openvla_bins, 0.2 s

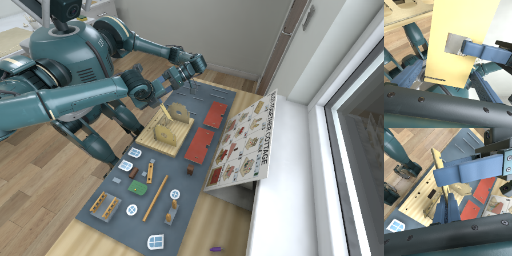R -134 -106 680, 13 8 99, 84 -53 -6, 3. L -152 -152 711, -84 53 7, -13 -9 -99, 100. Base. Camera 679, 5 -65 -76

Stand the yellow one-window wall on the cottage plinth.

128 128 128 128 128 128 0 130 127 128 128 128 128 231 128 128 128
